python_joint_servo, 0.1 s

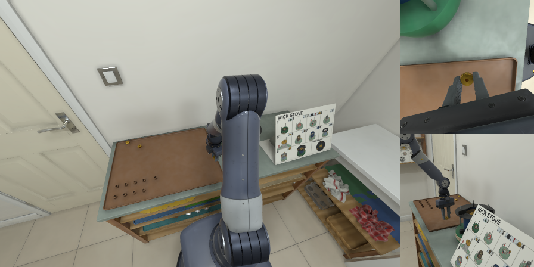R joints 9 40 101 -8 38 76, 460 -81 71, 1 -9 -100, -98 -19 1, 25. Torso joints 519. Base. Head -16 45. Camera 19 131 747, 68 -19 -71, -27 -96 0
arm.servo_j([0.155, 0.700, 1.754, -0.134, 0.668, 1.330])
arm.gripper.move(0.025)
torso.move(0.519)
base.move(0.000, 0.000, 0.000)
head.move(-0.274, 0.790)

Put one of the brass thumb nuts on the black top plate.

arm.servo_j([0.181, 0.611, 1.696, -0.110, 0.802, 1.152])
arm.gripper.move(0.000)
